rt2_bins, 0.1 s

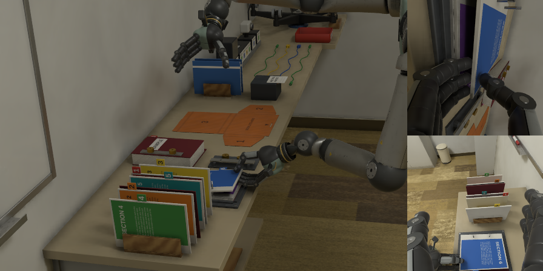R 689 78 410, 1 88 -48, 100 -1 -1, 126, tips 0 -75 145, 23 74 147, 0 74 147, -23 74 147. L 592 52 50, 88 -3 -48, 48 0 88, 9, tips 0 14 145, 23 -13 146, 0 -13 146, -23 -13 146. Base. Camera 156 1902 956, 26 -89 -38, -96 -26 -6

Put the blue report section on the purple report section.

0 128 128 128 128 128 128 0 128 128 128 128 128 128 128 128 128 128 128 128 120 129 131 124 127 127 223 128 128 129 128 128 129 128 128 128 128 128 128 128 128 128
